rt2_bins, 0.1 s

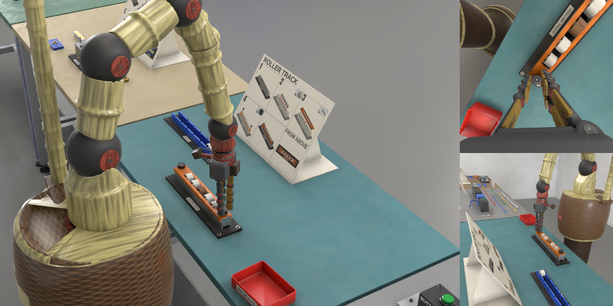R 423 143 82, 0 0 -100, 70 71 0, 23. Camera -253 -1412 1372, 34 77 -55, 91 -41 0

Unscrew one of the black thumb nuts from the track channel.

0 128 128 128 128 128 170 228
